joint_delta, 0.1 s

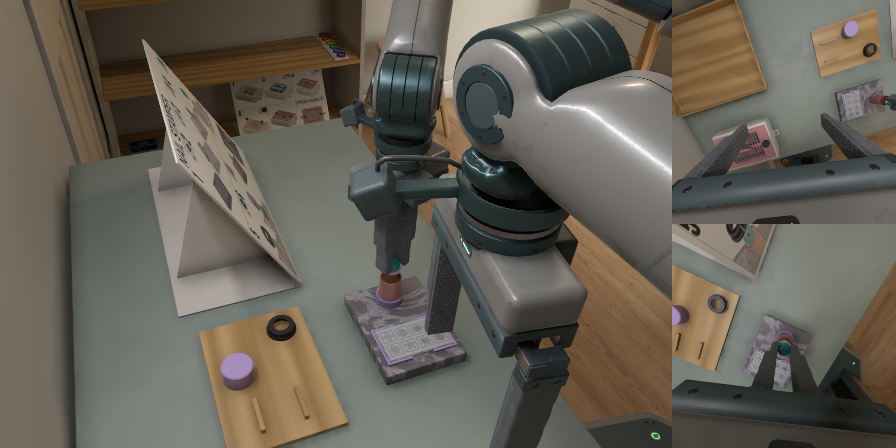R joints 111 38 -123 111 -81 66 -48, 565 -210 101, 0 0 -100, -91 -43 0, 21. L joints 101 29 -85 98 -79 99 -110, 601 116 261, 0 0 -100, 0 -100 0, 128. Torso joints 668. Camera 760 378 658, -15 -76 -63, -98 19 0

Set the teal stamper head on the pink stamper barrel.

R488498496500487491506497
